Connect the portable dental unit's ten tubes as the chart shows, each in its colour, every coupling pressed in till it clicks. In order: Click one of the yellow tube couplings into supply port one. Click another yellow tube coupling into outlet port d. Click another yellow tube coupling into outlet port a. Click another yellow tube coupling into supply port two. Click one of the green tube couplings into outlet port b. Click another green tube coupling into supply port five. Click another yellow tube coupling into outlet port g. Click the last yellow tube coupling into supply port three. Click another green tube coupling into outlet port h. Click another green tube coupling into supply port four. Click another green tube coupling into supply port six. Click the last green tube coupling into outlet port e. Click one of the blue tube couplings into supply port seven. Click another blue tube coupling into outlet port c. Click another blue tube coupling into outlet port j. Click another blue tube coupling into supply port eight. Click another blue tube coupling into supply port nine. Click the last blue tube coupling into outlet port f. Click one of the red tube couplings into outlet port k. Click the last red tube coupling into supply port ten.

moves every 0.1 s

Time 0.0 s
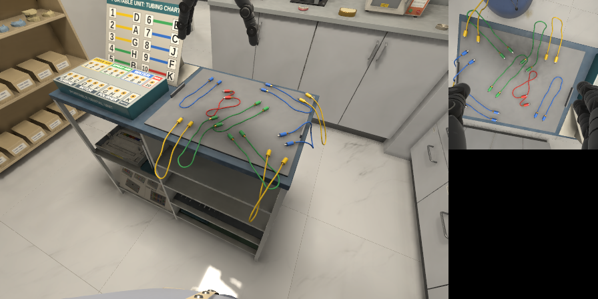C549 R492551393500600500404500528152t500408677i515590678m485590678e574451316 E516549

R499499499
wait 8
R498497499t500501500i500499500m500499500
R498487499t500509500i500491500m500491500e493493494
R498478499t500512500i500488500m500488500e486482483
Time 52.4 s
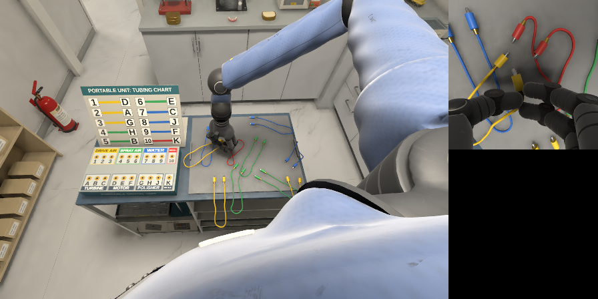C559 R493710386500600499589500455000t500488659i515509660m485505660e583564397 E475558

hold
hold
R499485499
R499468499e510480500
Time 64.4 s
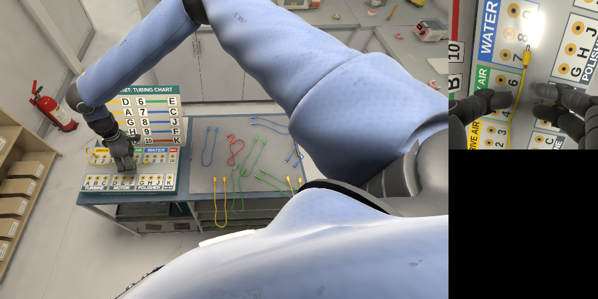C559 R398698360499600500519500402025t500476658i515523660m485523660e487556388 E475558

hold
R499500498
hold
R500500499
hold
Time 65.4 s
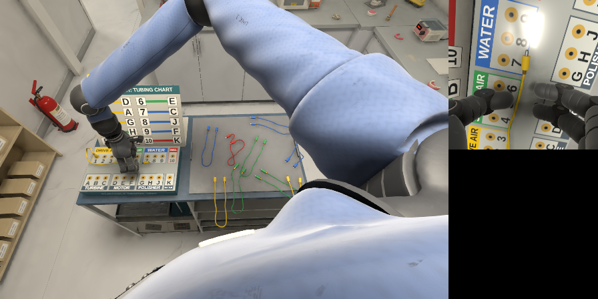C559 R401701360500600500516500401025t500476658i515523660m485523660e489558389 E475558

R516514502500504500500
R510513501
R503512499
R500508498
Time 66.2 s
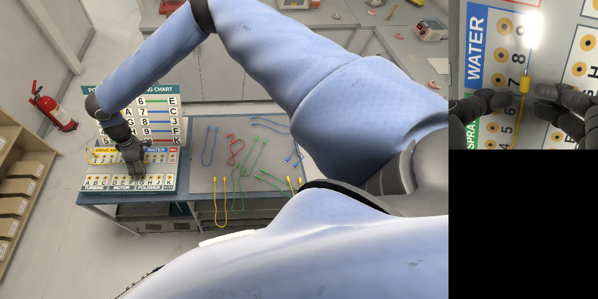C559 R405708361500600500513500401025t500476658i515523660m485523660e492563390 E475558

R500499499t500504500i500496500m500496500
Rt500505500i500495500m500495500
Ri500495500
Rt500503500i500495500m500495500
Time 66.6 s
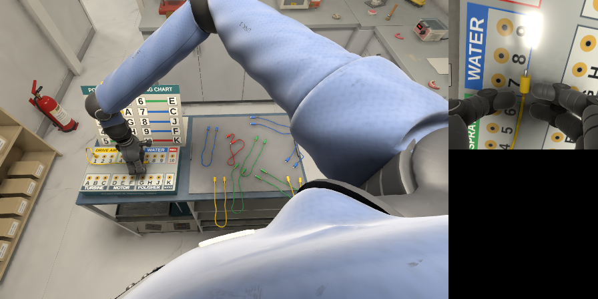C559 R405708361500600500513500401016t500480658i515519660m485519660e492563390 E475558

Rt500503500i500495500m500495500
Ri500495500m500495500
Rt500503500i500495500m500495500
Rt500504500i500495500m500495500
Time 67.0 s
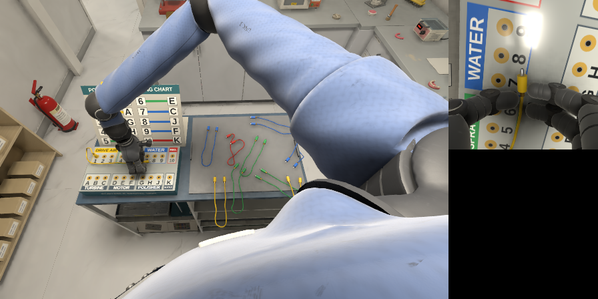C559 R405708361499600500513500401008t500483659i515513660m485514660e492563390 E475558

Rt500504500i500495500m500495500
Rt500504500i500495500m500495500
Rt500501500i500500499m500495500
Rt500499499i500501499m500495500
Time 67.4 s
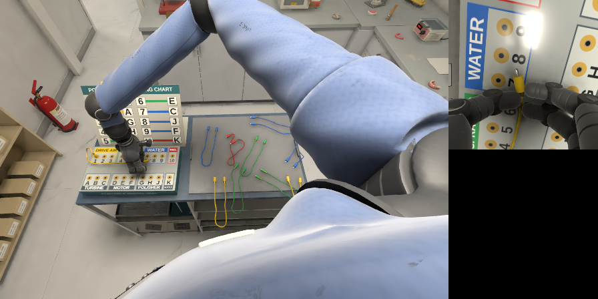C559 R405708361500600500513500401001t500486659i515510661m485509660e492563390 E475558

Rt500499499m500495500
Rt500503499i500498499m500499499
Rt500508496i500494497m500496497
Rt500512494i500490496m500493495
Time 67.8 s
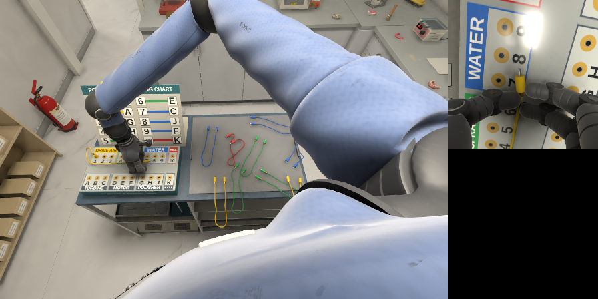C559 R405708361499600500513500401000t500486659i515511660m485506660e492563390 E475558

Rt500512493i500490495m500492495
R500497499t500508496i500493497m500494497
R500495499t500506497i500494498m500497498
R500492499t500503499i500496499m500498500
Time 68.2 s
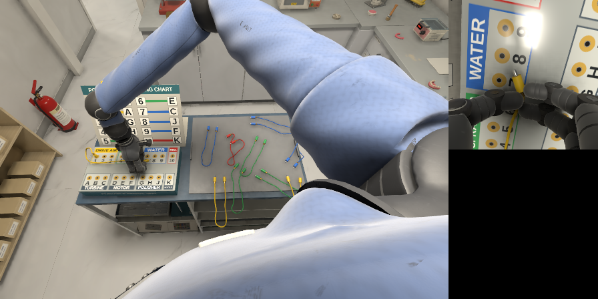C559 R405708361499600500513500401000t500489658i515510660m485505659e492562390 E475558

R499489498t500502499i500497499m500499500
R499485498
R500481498
R499482499
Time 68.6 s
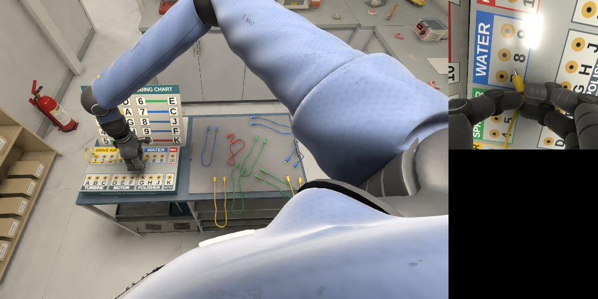C559 R405702361499600500513500401000t500488658i515510660m485505660e493558391 E475558

R499486499
R500492499500501499500
hold
hold
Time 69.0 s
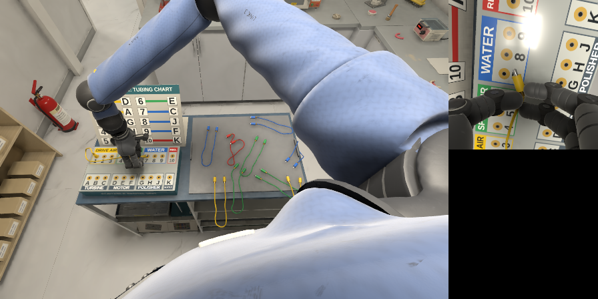C559 R405698361500600500512500401000t500488658i515510660m485505660e493556391 E475558

hold
R496486498500500501500e499489500
R492471497500501502500e501482503
R486459497501503504500e506480503
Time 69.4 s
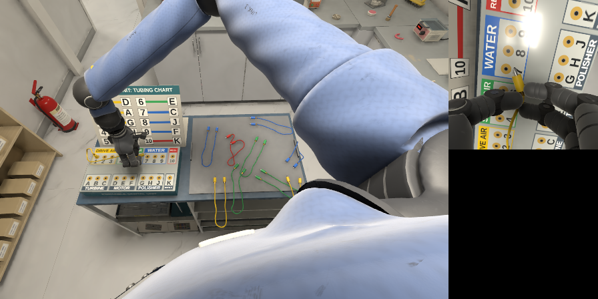C559 R404693361498600500512500401000t500488658i515510660m485505660e494553391 E475558

R480455496501505507500
R474449496500506508500e508476503
R469445496500507508500
R467447496500507508500
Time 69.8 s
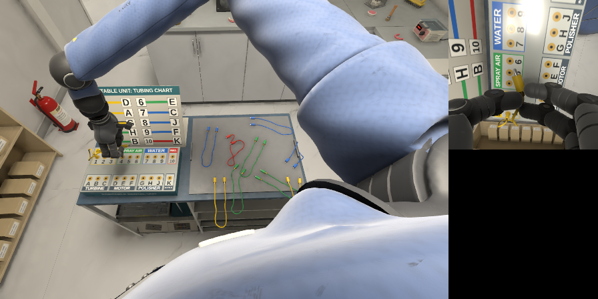C559 R392672360487599502502502400000t500488658i515510660m485505660e496542392 E475558

R466449495500506509500
R464449497500506509500e500481498
R462452498500506509500e496482496
R458454501499506509500e493485495
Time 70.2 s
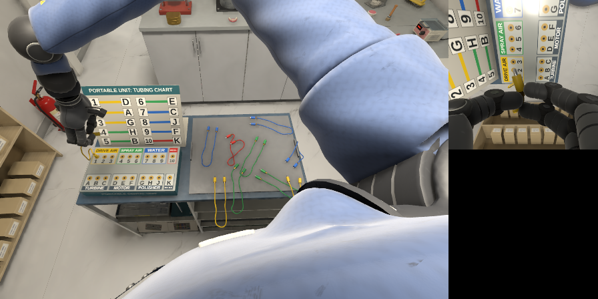C559 R377649359474597503493502400000t500488658i515510660m485505660e495532391 E475558

R455456503499507509500
R453459505499507510500
R452463506499506510500
R450465506499506510500
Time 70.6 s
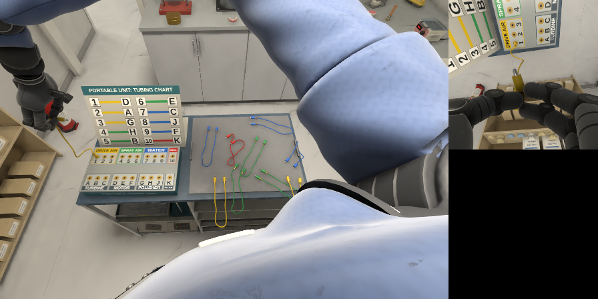C559 R356630361462592504483497402000t500488658i515510660m485505660e490527388 E475558

R453472505499506510500e483500492
R473501496499506510500
R497531487499506510500
R519548485498505510500
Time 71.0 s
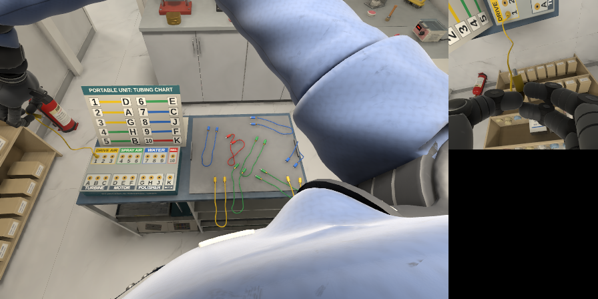C559 R344630361450587506474492404000t500488658i515510660m485505660e488533388 E475558

R531552484498505511500e539551520
R535554483498505511500e541552518
R535553481497505510500e541555514
R534553481497505510500e544559511
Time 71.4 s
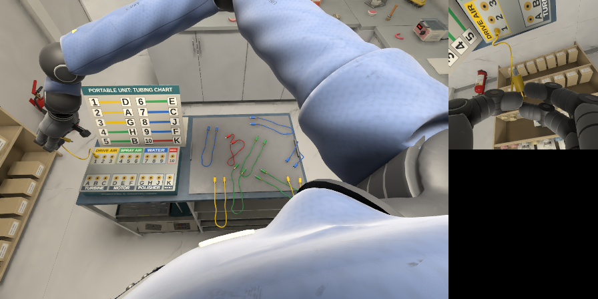C559 R357653354438578508468484406000t500488658i515510660m485505660e503555395 E475558

R532554482497505510500e544560507
R531554484496505510500e544560502
R529555485496504510500e544560498
R524553487497504509500e539558494
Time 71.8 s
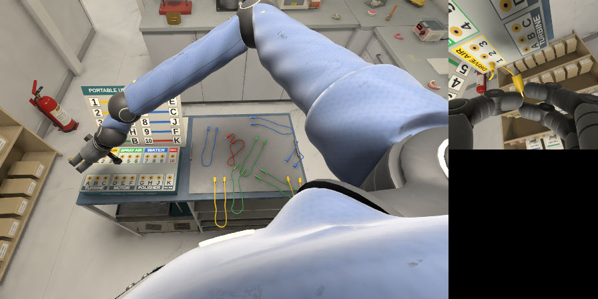C559 R370677348429569509464475410000t500488658i515510660m485505660e521580396 E475558

R518550490497504509500e530553490
R510543493498502507500
R504533497499501505500
R501518498
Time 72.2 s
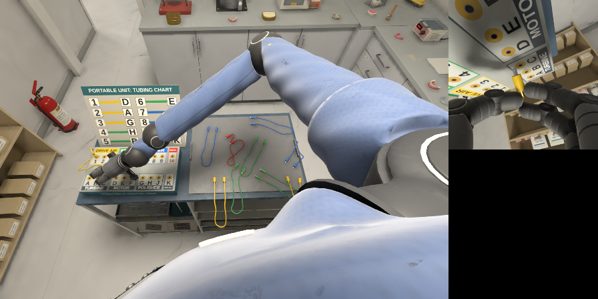C559 R374696345423563510463468413000t500488658i515510660m485505660e529598392 E475558

R500506498
hold
hold
hold
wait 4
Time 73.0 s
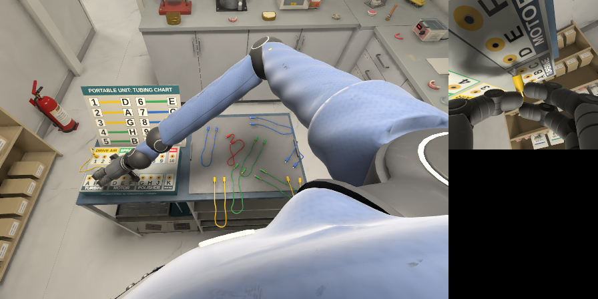C559 R375697345422562510463468413000t500488658i515510660m485505660e530600392 E475558

R500503500
R501506500
R501507500
R500506499
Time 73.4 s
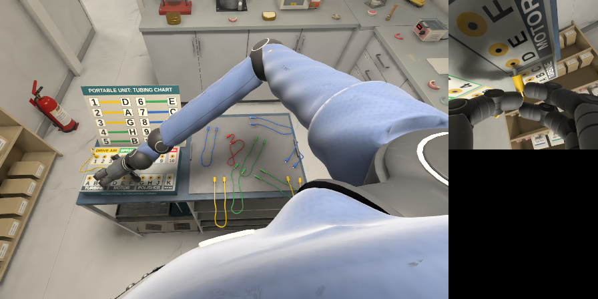C559 R375700346422562510463468413000t500488658i515510660m485505660e531602391 E475558

R499506498e498502499
R499506498e498502499
R500504499e500502499
R502502498
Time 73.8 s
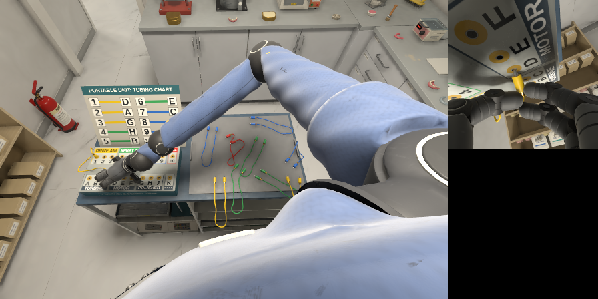C559 R375702346422562510463468413000t500488658i515510660m485505660e530602391 E475558

R505501498
R507500497
R509499497
R510499496t500504498i500496498
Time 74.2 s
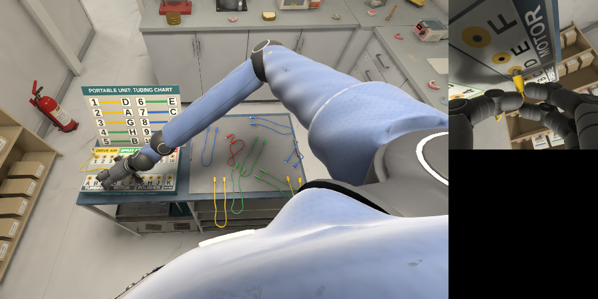C559 R377701345422562510463468413000t500488658i515510660m485505660e532602391 E475558

R510499496i500495498m500498499
R509501496
R507502497t500505497i500494497m500497498
R504502497m500496498
